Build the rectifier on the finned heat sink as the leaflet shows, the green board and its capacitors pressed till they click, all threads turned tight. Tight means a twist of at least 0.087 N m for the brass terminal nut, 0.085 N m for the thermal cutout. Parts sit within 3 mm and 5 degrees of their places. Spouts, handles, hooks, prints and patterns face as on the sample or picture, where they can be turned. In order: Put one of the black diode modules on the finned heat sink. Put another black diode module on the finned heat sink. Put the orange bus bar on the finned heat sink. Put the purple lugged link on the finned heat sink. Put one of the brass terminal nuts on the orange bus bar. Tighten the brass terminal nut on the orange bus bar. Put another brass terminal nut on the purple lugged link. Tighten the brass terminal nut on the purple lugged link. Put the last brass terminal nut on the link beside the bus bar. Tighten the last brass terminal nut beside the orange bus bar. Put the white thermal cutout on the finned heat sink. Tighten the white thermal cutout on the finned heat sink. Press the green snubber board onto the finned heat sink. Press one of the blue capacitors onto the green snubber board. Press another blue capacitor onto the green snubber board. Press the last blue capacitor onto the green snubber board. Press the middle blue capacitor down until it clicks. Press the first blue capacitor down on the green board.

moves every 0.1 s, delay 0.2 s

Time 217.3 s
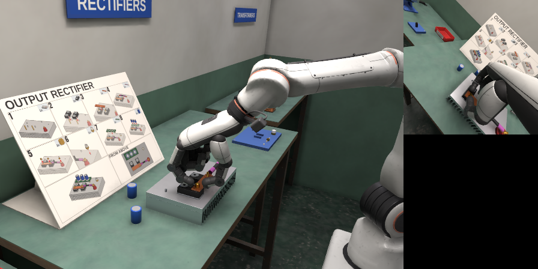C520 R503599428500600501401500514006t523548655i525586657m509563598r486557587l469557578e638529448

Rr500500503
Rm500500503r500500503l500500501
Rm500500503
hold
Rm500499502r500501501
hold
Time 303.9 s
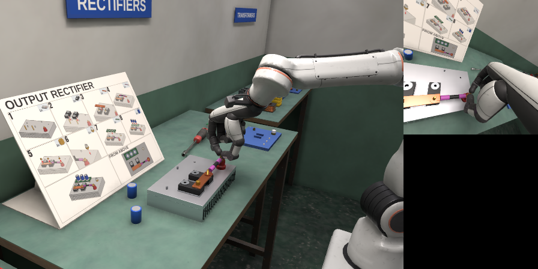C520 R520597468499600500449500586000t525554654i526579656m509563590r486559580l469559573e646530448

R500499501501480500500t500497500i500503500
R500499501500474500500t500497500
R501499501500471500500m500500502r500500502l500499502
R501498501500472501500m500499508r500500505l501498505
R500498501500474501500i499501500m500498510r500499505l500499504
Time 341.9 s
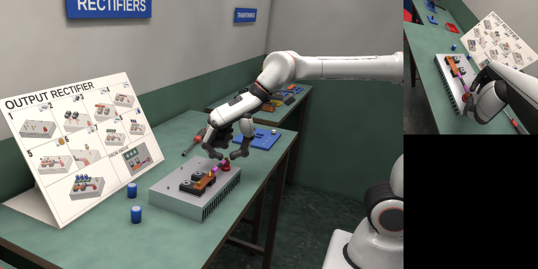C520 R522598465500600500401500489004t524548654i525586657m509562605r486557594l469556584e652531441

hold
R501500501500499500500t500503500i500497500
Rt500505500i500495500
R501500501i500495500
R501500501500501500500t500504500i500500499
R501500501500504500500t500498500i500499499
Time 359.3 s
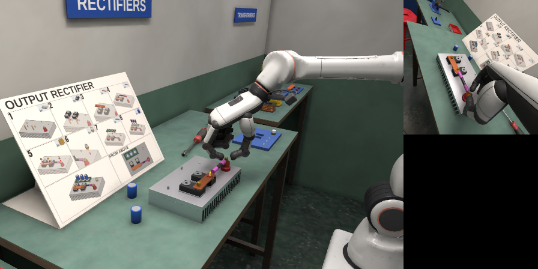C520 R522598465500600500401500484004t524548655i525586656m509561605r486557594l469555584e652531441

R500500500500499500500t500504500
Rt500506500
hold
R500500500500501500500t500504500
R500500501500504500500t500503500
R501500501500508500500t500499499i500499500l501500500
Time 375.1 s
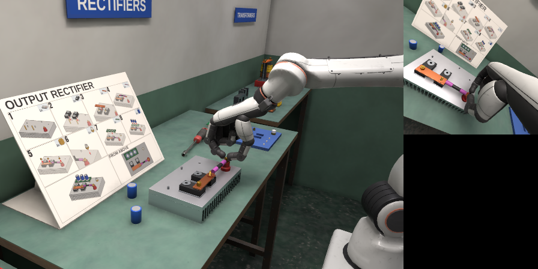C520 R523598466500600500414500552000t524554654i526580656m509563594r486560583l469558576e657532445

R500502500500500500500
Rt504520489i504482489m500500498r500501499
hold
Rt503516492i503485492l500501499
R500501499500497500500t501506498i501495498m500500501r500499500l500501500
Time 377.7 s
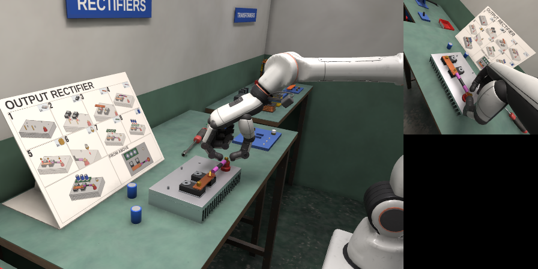C520 R522598465500600500400500497004t525548655i525585657m509561605r486557594l470555584e654531441

R501499500500510500500
R501500500500513500500
R501500500500517500500
R501500500500518500500
R501500500500517500500
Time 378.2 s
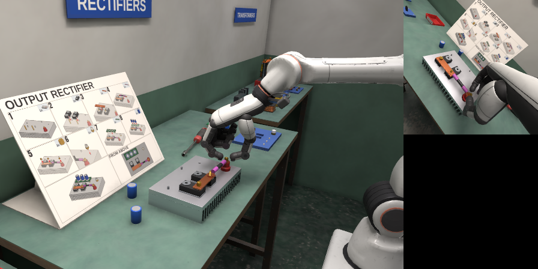C520 R522598465500600500401500515004t525548655i525585657m509561605r486557594l470555584e656532442

R500500501501516500500
R500499501501513500500
R500499500500508500500t500503500i500497500
R501499500500504500500t500505500i501495500
Ri501494500
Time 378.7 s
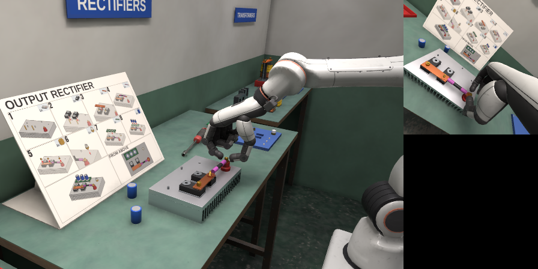C520 R522598466500600500409500542004t525548655i525585657m509561605r486557594l470555584e658532444

Rt500504500i501494499
R500500500i500498499
Rt500503500i500500499
Rt500499500i500499500
Rt500502498i500495498m500500499r500500499l501501499
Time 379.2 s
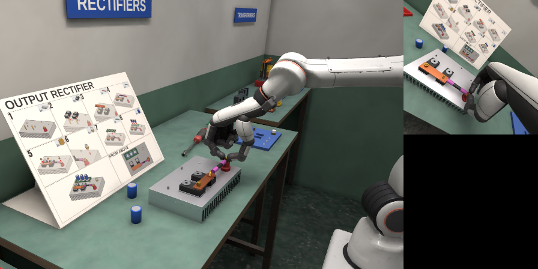C520 R523598465500600500410500544000t525554655i526580657m509561605r486557594l470555584e658532445

R500500501500501500500m500500497r500500498l501501498
R501500500500509500500i501495498r500500497
R501500500500518500500t500503499i501495498m500500497l500500498
R501500500500522500500t501504499r500501498
R501500500500522500500i501494497m500500498r500501498l500500498
R501500500500522500500t501505498i501493496
R501501500500522500500t501506498i501492496m500501498r499500498
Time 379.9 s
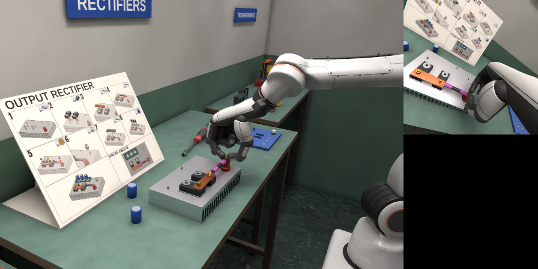C520 R522598465500600500422500562000t524554654i526579657m509561601r486557590l470556581e655531447

R501501499500522499500t501506497
R501501499500520499500t501507497i502491495l500501499
R500501500500512499500
R500501500500505499500t501508496i502490494m500500499r500501499
hold
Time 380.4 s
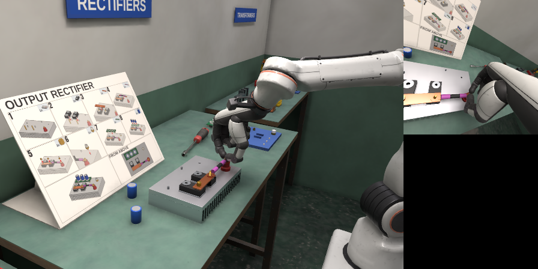C520 R523598465499600500453500588000t525554654i526579657m509562599r486558588l469556580e647530448

Rt501509496i502489494m500500498r500501498l501500499
hold
Rt501511495i502488493l501500499
R501500500500499500500t501508496i502490495
R501500500500497500500t501503499i501497499
R500501500500494500500t500499500i500501500r500500501l500500501
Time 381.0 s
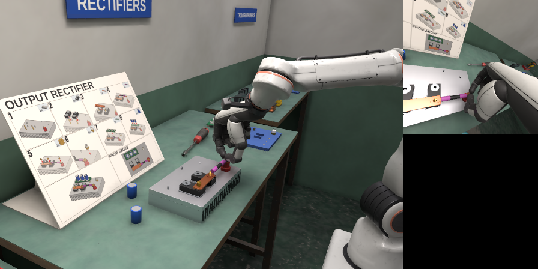C520 R523598465500600500457500590000t524554654i526579657m510563597r486559586l470557578e645530448

R500501500500492500500t500498500
R500500500500490500500t500497500i500502500
R501500500500483500500t500497500i500503500
R501499501500477500500t500495500i499506500m500500502r500500501
R501499501500474500500t500497500m500499504r500500503l500500502
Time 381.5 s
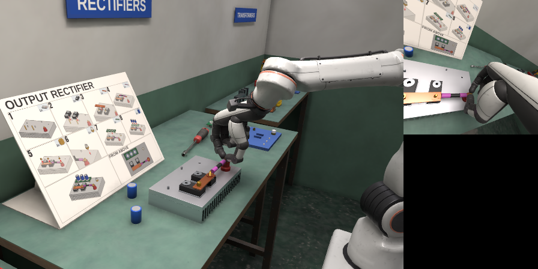C520 R523598465500600500447500585000t524552654i526580657m509563597r486559587l469557579e648530448

R501499501500472501500i499503500m500498505r500498504
R501499501500474501500m499499505r500498504l500500502
R501498501499477501500i500499499r500500503l501500502
R500499501499479501500m500501503r500500502l501500502
R500499502500480501500m500501502
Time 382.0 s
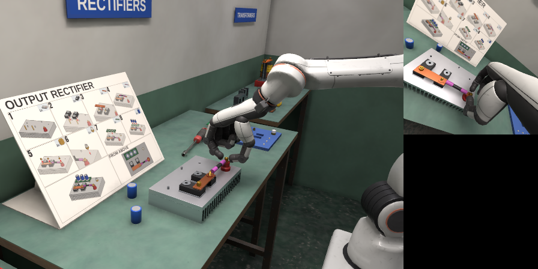C520 R523598465501600501414501551004t524548654i525586657m509561602r486557591l469557581e657532446

R501499501500481501500r500500501l500499501
R501499501499482500500l500499501
R500499501499484500500
R499499501499486501500l501499501
R500500500499489501500
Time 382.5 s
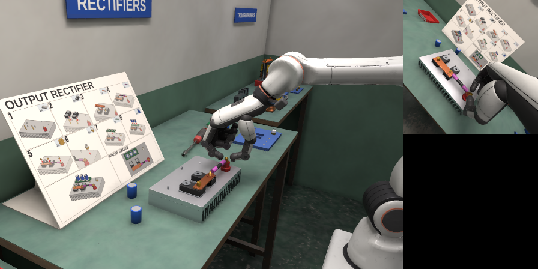C520 R523598465501600501401501516004t524548654i525586657m509561605r486557594l469556583e657532442

R501500500500493500500
R501499501500496500500
R500499501
hold
hold
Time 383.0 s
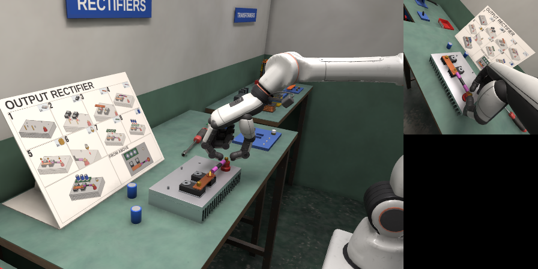C520 R522598466500600500400500497004t524548654i525586657m509562605r486557594l470555584e654531441

hold
R500499500500501500500
R500499500500502500500t500502500i500497500
Rt500504500i501495500
hold
Rt500503501i501495500
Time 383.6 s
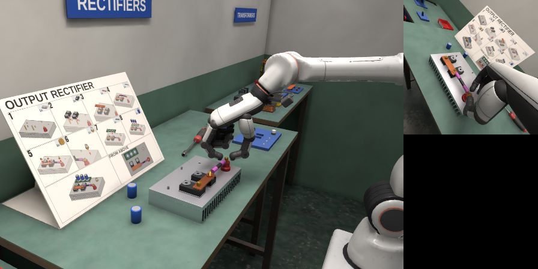C520 R522598466500600500400500499004t524548654i525585657m509561605r486557594l470555584e654531441

Rt500503501i500495500
Rt500503500i500495500
Rt500499500i500494500
Rt501503498i501496498
R500501500500502500500m500500498r500500498l500500499
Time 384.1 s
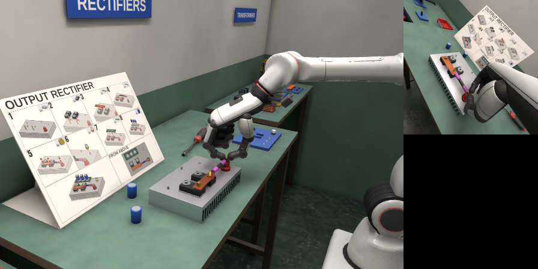C520 R522598466500600500400500499000t524553655i526579658m509562605r486557594l470555584e654531441

R501501500500509500500t500505498i501495497m500500497r500500497l500501498
R501500500500517500500t500506498m500500497r500500496l500501497
R501500500500521500500i501494497m500500497r500501497
R501501500500522500500t501507497r500501498l501500498
R501501500500522500500i501493496m500500498r500501498
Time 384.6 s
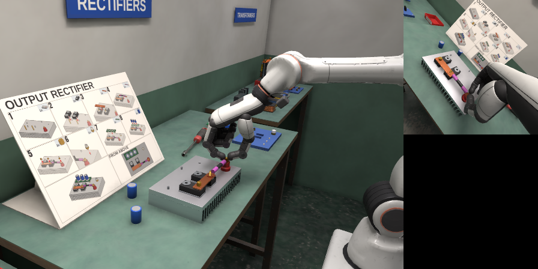C520 R522598466500600500401500517000t524553655i526578657m509562602r486557590l469556582e656532442

R501501500500523500500
R500500500501523500500t501508496i501491495m500500498l500500499
R500500500501522500500
R500500500500522500500t502510496i502490495r500500499l500501499
R500500500500521499500
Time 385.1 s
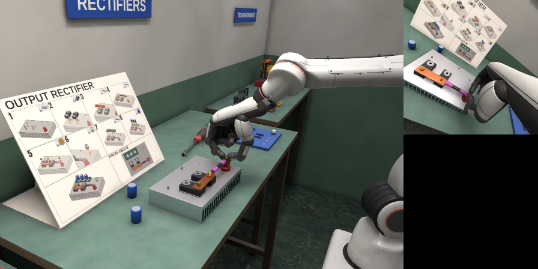C520 R522598466500600500417500555000t524553655i526578657m509562599r486558588l470556580e657532445

R500500500500513499500
Rt502511494i502489493m500500499r499500498l501500499
hold
Rt502513494i502488493m500500498
hold
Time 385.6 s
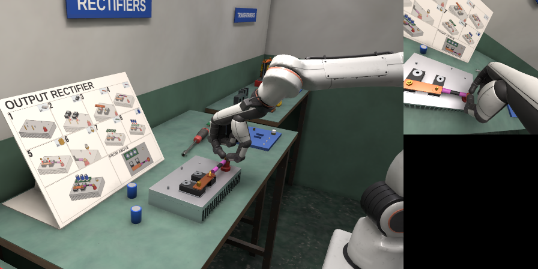C520 R522598466500600499432500574000t524553655i526578658m509562598r486558587l470557579e652531448

Rt503514493i503487492r500501499l500500499
Rt502511495i502490494
R500500500500497500500t501504498i501496498r500500499
R500500500500494500500t500499500i499500500r500499501l501500501
R500500500500492500500t500498500i500502500
R500500500500491500500t500497500i500503500
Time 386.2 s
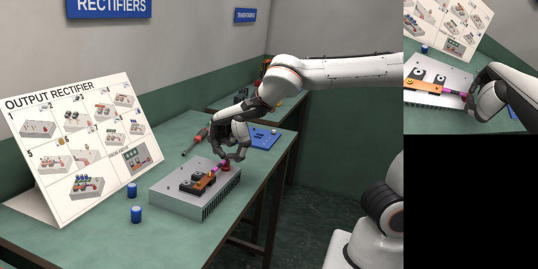C520 R522598466500600500430500571000t524553655i526578658m509562596r486558585l469557577e653531448

R501500501500488500500t500497500i500503500
R501499501500485500500t500495500i499507500m500500503r500500502l500499502
R501499501500482501500t500497500i499505499r500500503
R501499501500479501500m500500503l500500502
R501500501500479500500m500500503r500500503l501500502
